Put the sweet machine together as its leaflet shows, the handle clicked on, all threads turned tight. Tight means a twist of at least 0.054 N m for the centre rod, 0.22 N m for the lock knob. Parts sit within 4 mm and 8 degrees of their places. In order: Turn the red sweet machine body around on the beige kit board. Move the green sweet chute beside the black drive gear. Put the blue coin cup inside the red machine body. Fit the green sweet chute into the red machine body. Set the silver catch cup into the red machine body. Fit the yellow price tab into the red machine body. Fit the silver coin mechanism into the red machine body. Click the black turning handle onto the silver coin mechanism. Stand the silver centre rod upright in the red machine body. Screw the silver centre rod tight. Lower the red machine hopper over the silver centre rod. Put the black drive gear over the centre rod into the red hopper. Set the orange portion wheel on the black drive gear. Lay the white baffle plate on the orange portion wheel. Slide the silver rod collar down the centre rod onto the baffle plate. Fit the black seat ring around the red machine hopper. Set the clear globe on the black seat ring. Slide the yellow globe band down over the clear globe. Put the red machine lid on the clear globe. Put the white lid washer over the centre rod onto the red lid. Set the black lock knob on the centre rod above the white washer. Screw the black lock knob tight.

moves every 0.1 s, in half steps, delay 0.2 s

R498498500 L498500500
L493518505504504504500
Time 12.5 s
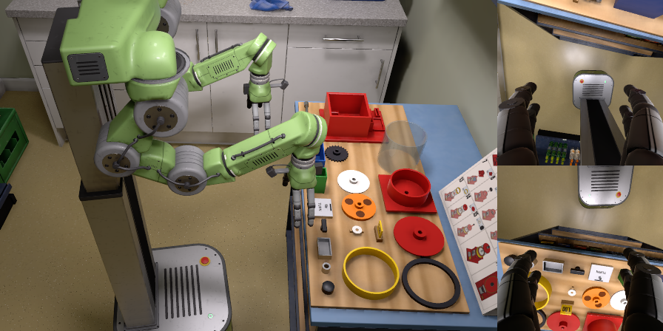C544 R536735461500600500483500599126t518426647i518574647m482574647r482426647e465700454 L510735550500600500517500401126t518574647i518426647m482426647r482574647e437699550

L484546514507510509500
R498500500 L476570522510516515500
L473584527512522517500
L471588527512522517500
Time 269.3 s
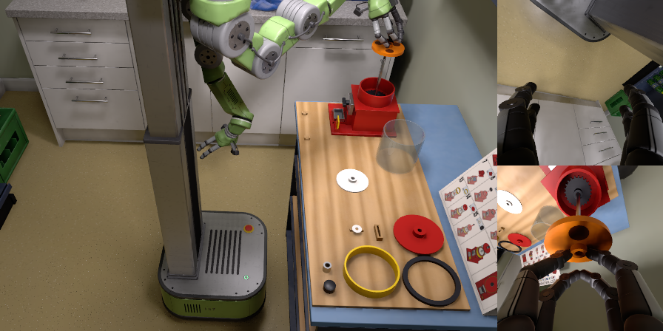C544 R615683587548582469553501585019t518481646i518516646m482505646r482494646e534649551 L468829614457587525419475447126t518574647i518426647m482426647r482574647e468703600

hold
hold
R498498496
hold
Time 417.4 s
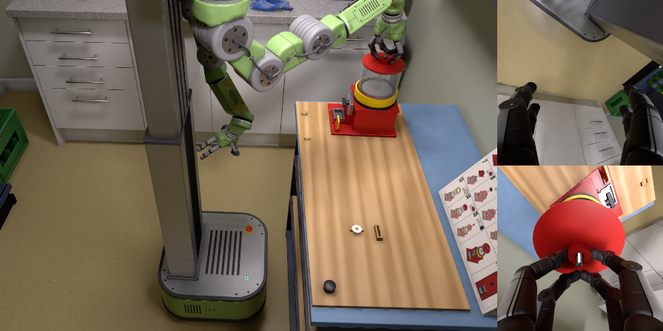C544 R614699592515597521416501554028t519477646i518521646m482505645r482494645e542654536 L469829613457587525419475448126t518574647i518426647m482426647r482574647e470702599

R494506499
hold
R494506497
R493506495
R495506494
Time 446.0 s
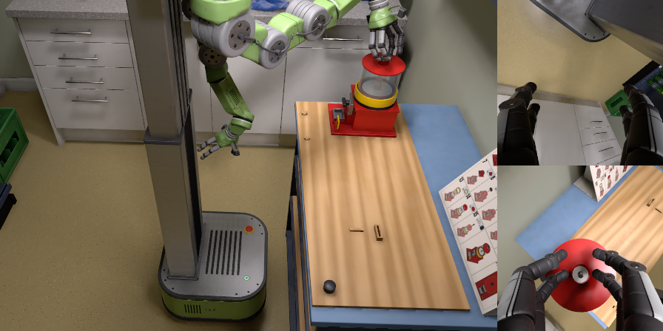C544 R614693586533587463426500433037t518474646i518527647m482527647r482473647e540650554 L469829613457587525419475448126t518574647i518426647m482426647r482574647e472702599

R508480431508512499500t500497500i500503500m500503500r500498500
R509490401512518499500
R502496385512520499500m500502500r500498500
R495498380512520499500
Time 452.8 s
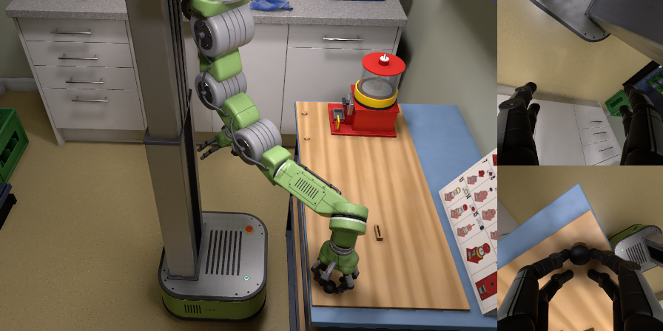C544 R559762417500600500414500551026t518480647i518522648m482517647r482484647e508693474 L469829613457587525419475447126t518574647i518426647m482426647r482574647e472702599

Rt500511494i500480491m500487493r500512493
Ri500483493m500490495r500510495
Rt500515495i500482493m500492497r500508497
Rr500505499
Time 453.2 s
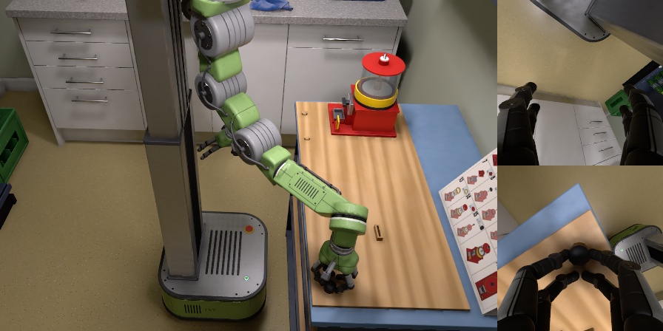C544 R559762417500600500414500551024t518479646i518519646m482506641r482493641e508693475 L469829613457587525419475447126t518574647i518426647m482426647r482574647e472702599

Rt500514496
hold
hold
R500490502
R500478504
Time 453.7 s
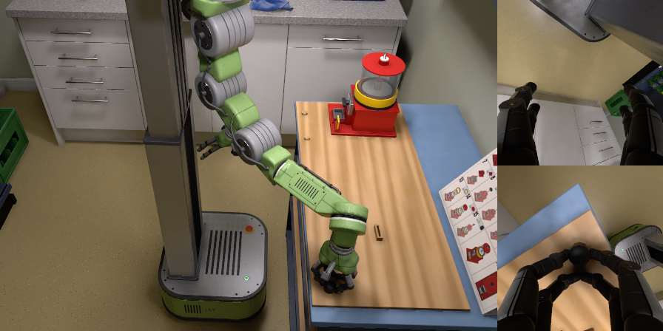C544 R559762417500600500414500551024t518479647i518520646m482506642r482494642e508693475 L469829613457587525419475447126t518574647i518426647m482426647r482574647e472702599

R503458506
R505442514
R519438536500492500500
R536444565500482500500
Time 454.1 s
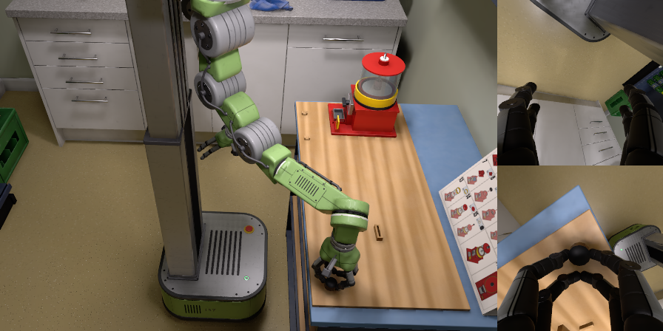C544 R559756418500600500414500551024t518479647i518520646m482506642r482494642e507691475 L469829613457587525419475447126t518574647i518426647m482426647r482574647e472702599

R548452584500476502500
R550456592502476502500
R553460594502474500500
R553462594502474500500
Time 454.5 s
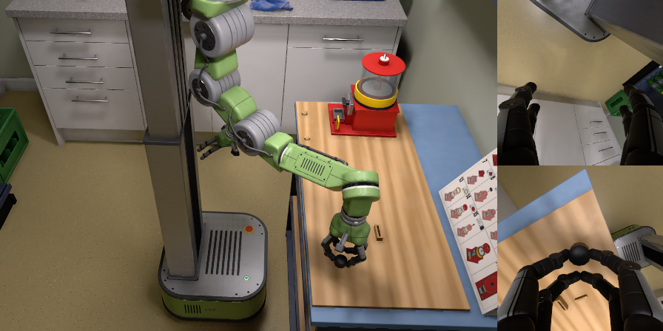C544 R568744434500600499407500537024t518479647i518520646m482506642r482494642e508689482 L469829613457587525419475447126t518574647i518426647m482426647r482574647e472702599

R552462592502474500500
R552460592502474500500
R555460593502474500500
R552462592500474500500
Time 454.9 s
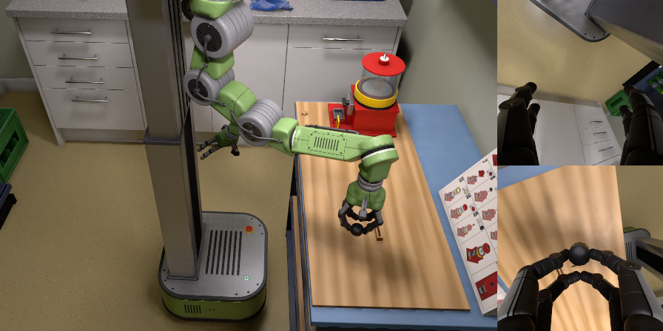C544 R580735454500600500402500519024t518479647i518520646m482506642r482494642e511685487 L469829613457587525419475447126t518574647i518426647m482426647r482574647e472702599

R553460594500474500500e532486519
R551460594502474500500
R549460594502474500500
R545460594502474500500
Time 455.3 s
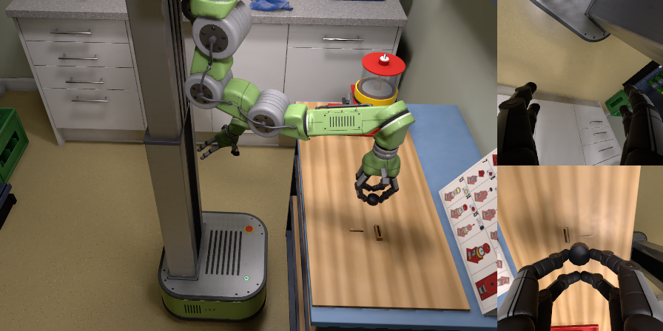C544 R589728471500600499400500503024t518480647i518520646m482506642r482494642e518681491 L469829613457587525419475447126t518574647i518426647m482426647r482574647e471702599

R539460597502474500500
R535460597502476500500
R531460600502476498500
R527458600502474498500
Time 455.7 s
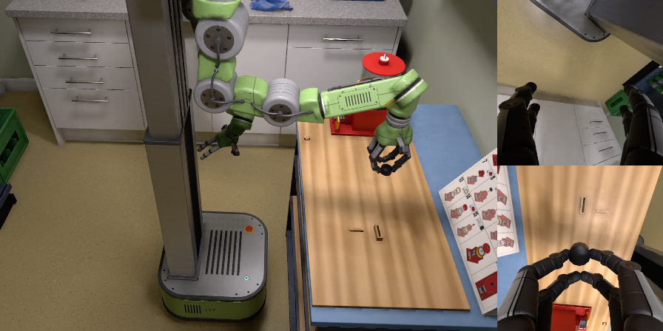C544 R599720491499600499401499483024t518480647i518520646m482506642r482494642e525675497 L469829613457587525419475447126t518574647i518426647m482426647r482574647e471702599

R521458600500474500500
R517458603500474500500
R513458603502474500500
R509460604502474500500
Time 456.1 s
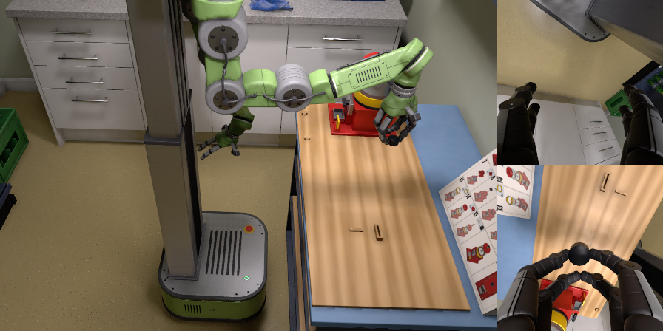C544 R605711515500600499407499463024t518480647i518520646m482506642r482494642e531668505 L469829613457587525419475447126t518574647i518426647m482426647r482574647e471702599

R505460604500474500500
R503460604500474498500e518460547 Le498500500
R501460604502476498500
R501460604502476500500
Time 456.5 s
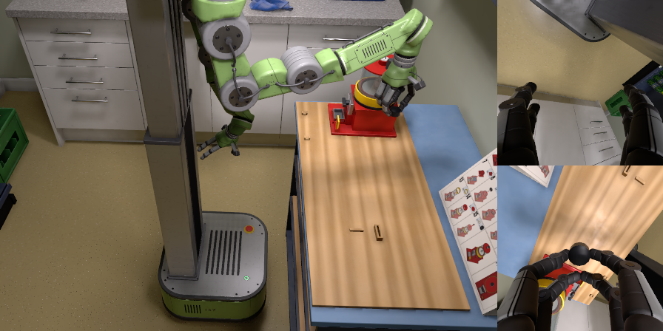C544 R607703535499600499415499448024t518480647i518520646m482506642r482494642e536661515 L469829613457587525419475447126t518574647i518426647m482426647r482574647e471702599

R501460604502474500500
R503458604502474500500
R501460602502474498500
R501460602502474498500
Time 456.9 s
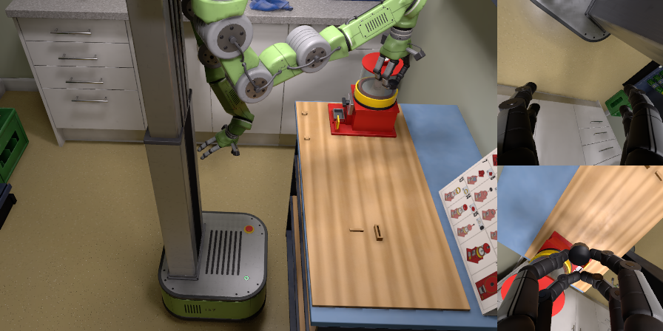C544 R607695557500600499426499433024t518480647i518520646m482506642r482494642e541652527 L469829613457587525419475448126t518574647i518426647m482426647r482574647e471702599

R501460602502474500500t500514494i500482494r500505498e526462564
R501460600502476500500
R502474584502482498500
R502490562502490498500
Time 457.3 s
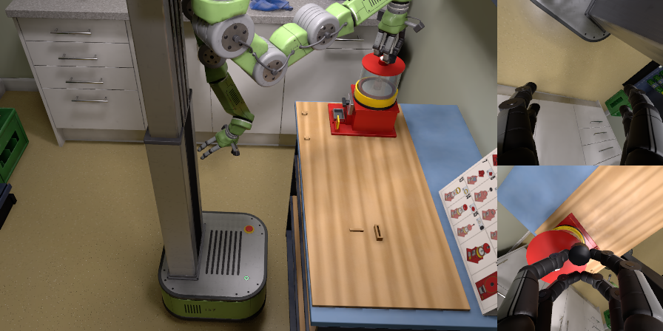C544 R608686582499600499442499419024t518480646i518520646m482506642r482494642e547643540 L469829613457587525419475447126t518574647i518426647m482426647r482574647e471702599

R499504530502496498500
R499508506
R500510496
R500506496
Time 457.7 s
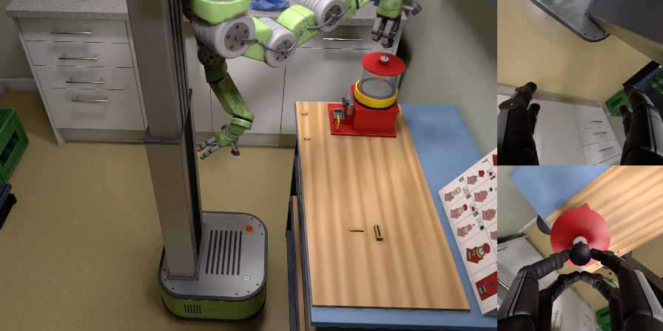C544 R608686591500600500446500416024t518481646i518521647m482506642r482494642e548640545 L469829613457587525419475448126t518574647i518426647m482426647r482574647e471702599

R498504496
R498504498
R498502498
hold
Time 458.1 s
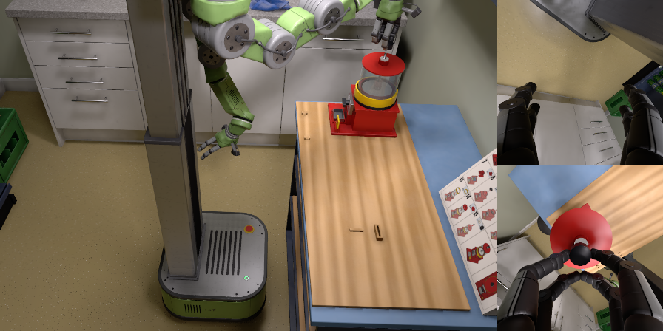C544 R608687591500600500445500416024t518481646i518521647m482506642r482494642e548641545 L469829613457587525419475448126t518574647i518426647m482426647r482574647e471702599

R498500496
hold
hold
hold
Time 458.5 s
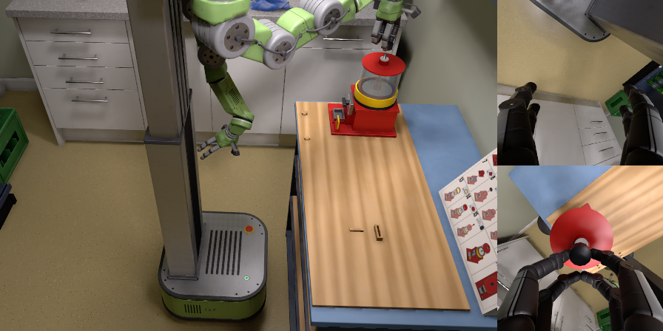C544 R609688591501600500445500416024t518481646i518521647m482506642r482494642e548642545 L469829613457587525419475447126t518574647i518426647m482426647r482574647e471702599

hold
hold
R496498496
R493498495
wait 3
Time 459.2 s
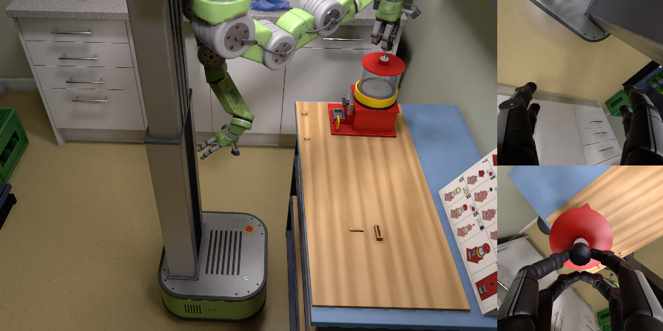C544 R608688591501600500445500416024t518481646i518521647m482506642r482494642e547642545 L469829613457587525419475448126t518574647i518426647m482426647r482574647e471702599

R497506494496500500500
R497516492492498501500
R497518492
R498516496498500498500
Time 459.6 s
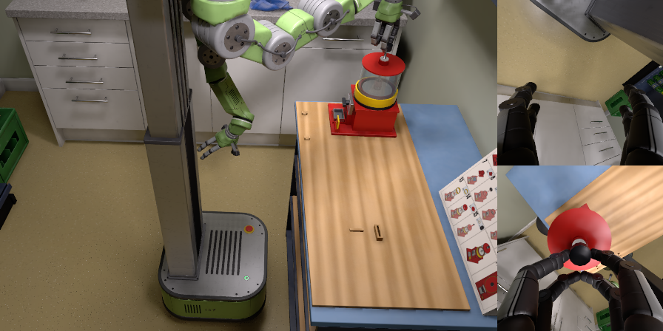C544 R608690590500600497446497416024t518481646i518521647m482506642r482494642e548642546 L469829613457587525419475448126t518574647i518426647m482426647r482574647e471702599

hold
hold
hold
hold
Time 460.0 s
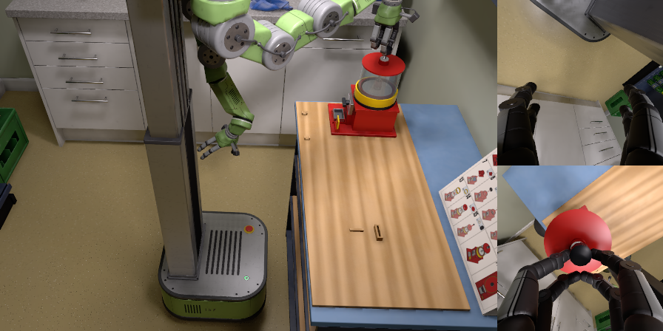C544 R608691590501600496446498416024t518481646i518521647m482506642r482494642e547644546 L469829613457587525419475448126t518574647i518426647m482426647r482574647e471702599

hold
R496496496
R496488496t500512496i500480493
R496480498
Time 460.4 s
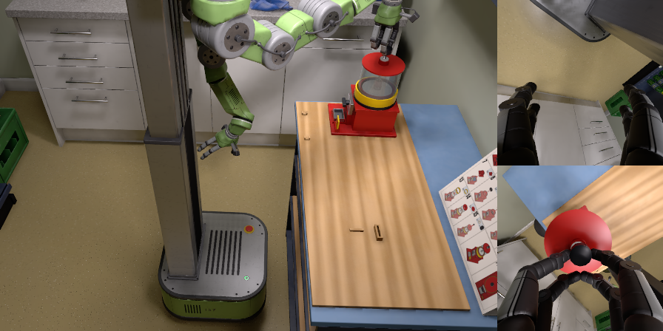C544 R608691590501600496446497416024t518481646i518521647m482506642r482494642e547643546 L469829613457587525419475448126t518574647i518426647m482426647r482574647e471702599

R498476498
hold
R496494496
hold
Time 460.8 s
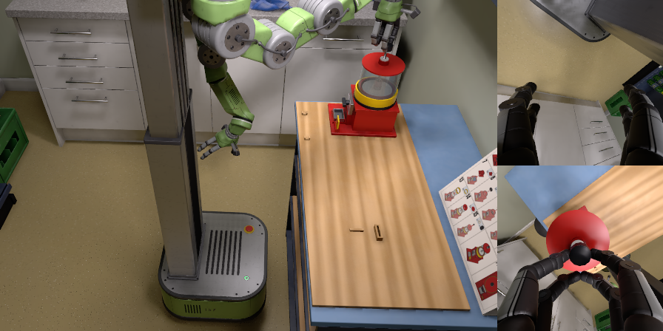C544 R608688590501600496446497416024t518480646i518521647m482506642r482494642e547641546 L469829613457587525419475447126t518574647i518426647m482426647r482574647e471702599

R498498498
hold
hold
hold
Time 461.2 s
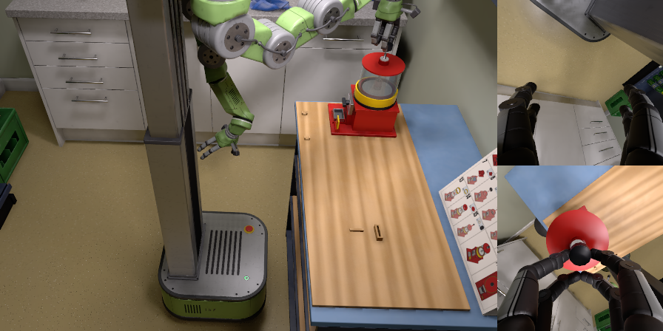C544 R608688590501600496446497416024t518480646i518521647m482506642r482494642e547641546 L469829613457587525419475448126t518574647i518426647m482426647r482574647e471702599

R498508498
R500516500
R500520500
R498516498
hold
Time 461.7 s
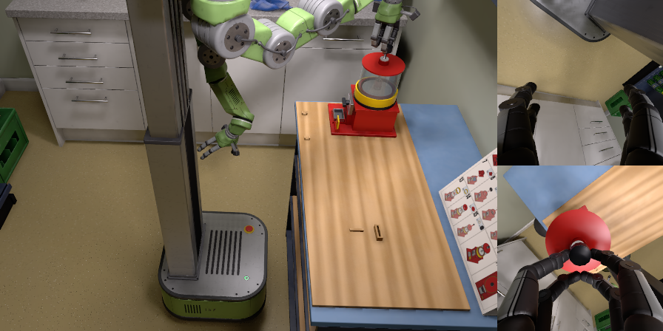C544 R609691590501600496446497416024t518480646i518521647m482506642r482494642e548642546 L469829613457587525419475448126t518574647i518426647m482426647r482574647e471702599

R496506498
hold
hold
hold
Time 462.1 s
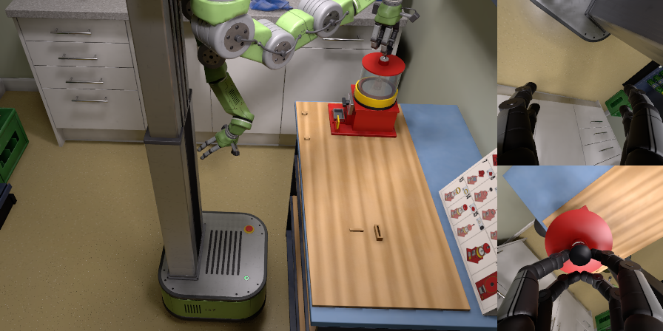C544 R609691590501600496446498416024t518480646i518521647m482506642r482494642e548643546 L469829613457587525419475448126t518574647i518426647m482426647r482574647e471702599

R496496498
R496488498
R498482498
R498478496
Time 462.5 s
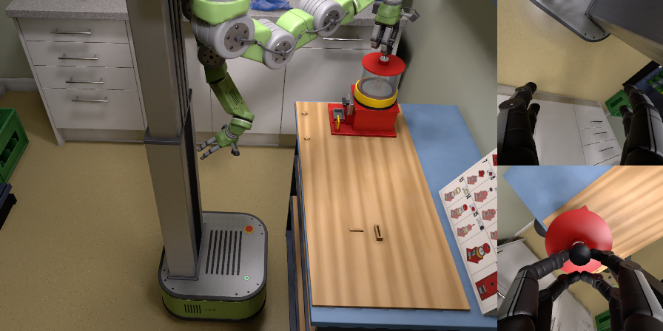C544 R608691590501600496446497416024t518480646i518520647m482506642r482494642e548642546 L469829613457587525419475448126t518574647i518426647m482426647r482574647e471702599

R496484496
R496492496
hold
hold
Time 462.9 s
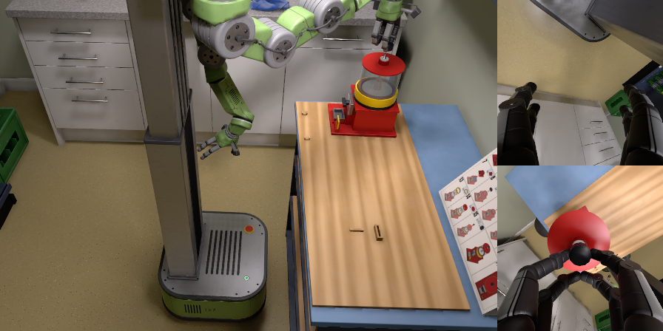C544 R608688590501600496446497416024t518480646i518520647m482506642r482494642e548640546 L469829613457587525419475447126t518574647i518426647m482426647r482574647e471702599

hold
R494510499
R492518499
R492522499
R496516498
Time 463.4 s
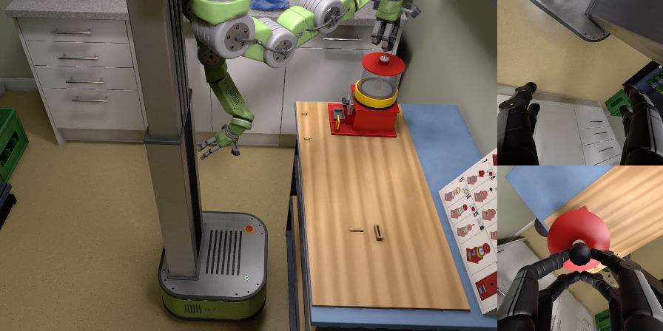C544 R608689590501600496446497416024t518480646i518520647m482506642r482494642e547642546 L469829613457587525419475448126t518574647i518426647m482426647r482574647e471702599

R498510498
hold
hold
hold
